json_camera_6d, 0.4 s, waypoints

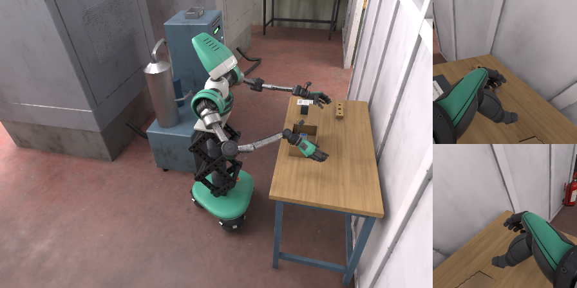R 593 40 1647, 87 25 43, 23 57 -79, 78, tips 15 0 124, 21 93 126, 4 93 126, -12 94 122, -27 91 108. L 753 -276 2023, 62 77 -16, -74 49 -47, 77, tips 15 -1 124, 21 -93 126, 4 -93 125, -12 -94 122, -27 -91 108. Base. Camera 1302, -9 -77 -63
{"right": {"position": [0.593, 0.040, 1.647], "rotation": [0.446, -0.781, -0.437, 0.228, 0.571, -0.789], "gripper": 0.078, "thumb": [0.015, 0.000, 0.124], "index": [0.021, 0.093, 0.126], "middle": [0.004, 0.093, 0.126], "ring": [-0.012, 0.094, 0.122], "little": [-0.027, 0.091, 0.108]}, "left": {"position": [0.753, -0.276, 2.023], "rotation": [0.283, -0.411, -0.866, -0.736, 0.486, -0.471], "gripper": 0.077, "thumb": [0.015, -0.001, 0.124], "index": [0.021, -0.093, 0.126], "middle": [0.004, -0.093, 0.125], "ring": [-0.012, -0.094, 0.122], "little": [-0.027, -0.091, 0.108]}, "base": [0.000, 0.000, 0.000]}

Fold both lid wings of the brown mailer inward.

{"right": {"position": [0.604, 0.044, 1.645], "rotation": [0.454, -0.771, -0.447, 0.228, 0.585, -0.778], "gripper": 0.077, "thumb": [0.015, 0.000, 0.125], "index": [0.021, 0.092, 0.125], "middle": [0.004, 0.093, 0.126], "ring": [-0.012, 0.094, 0.122], "little": [-0.027, 0.094, 0.107]}, "left": {"position": [0.753, -0.276, 2.023], "rotation": [0.283, -0.413, -0.866, -0.733, 0.488, -0.473], "gripper": 0.077, "thumb": [0.015, 0.000, 0.124], "index": [0.021, -0.093, 0.126], "middle": [0.004, -0.092, 0.125], "ring": [-0.013, -0.095, 0.122], "little": [-0.027, -0.095, 0.107]}, "base": [0.000, 0.000, 0.001]}
